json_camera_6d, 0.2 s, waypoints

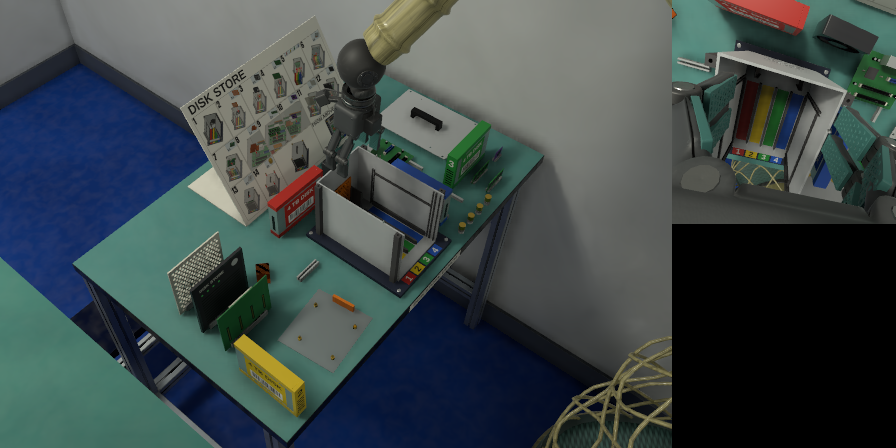R 35 -141 1392, -4 61 79, 64 -59 49, 91. Base. Camera 1187, 0 -64 -77
{"arm": {"position": [0.035, -0.141, 1.392], "rotation": [-0.766, -0.530, 0.363, 0.641, -0.591, 0.490], "gripper": 0.091}, "base": [0.000, 0.000, 0.000]}

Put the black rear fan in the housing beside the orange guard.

{"arm": {"position": [0.025, -0.177, 1.423], "rotation": [-0.746, -0.533, 0.400, 0.666, -0.574, 0.477], "gripper": 0.091}, "base": [0.000, 0.000, 0.000]}
